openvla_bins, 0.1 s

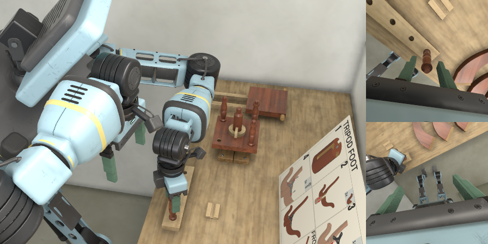R -118 73 937, 1 77 64, -40 59 -70, 110. L -28 209 1190, 0 76 65, 32 61 -72, 46. Base. Camera 1018, 0 -77 -64

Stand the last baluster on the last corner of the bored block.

128 128 128 128 128 128 255 128 131 131 128 128 128 107 128 128 128
